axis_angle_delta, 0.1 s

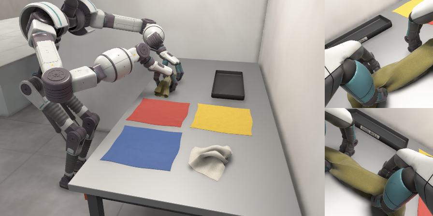R 720 -105 883, 3 16 -99, 99 15 5, 31, tips 22 37 151, 30 86 154, 5 90 155. L 725 34 885, 4 -17 -99, -99 10 -5, 38, tips 23 -31 152, 30 -90 154, 6 -88 154. Base. Camera 1040 -1446 1435, -22 87 -44, 97 24 0

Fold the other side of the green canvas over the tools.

right position: 0.1 -0.1 -0.2; rotation: -0.57 0.68 -0.47 0.4; gripper: 1.6; thumb: 0.1 1.5 -0.4; index: -0.1 -1.1 -0.3; middle: 0.1 -1.0 -0.3
left position: 0.0 0.1 -0.3; rotation: 0.64 -0.76 -0.13 0.1; gripper: 1.0; thumb: 0.0 -1.8 -0.5; index: -0.1 1.4 -0.3; middle: 0.0 0.5 -0.1
base: 0.0 0.0 0.0
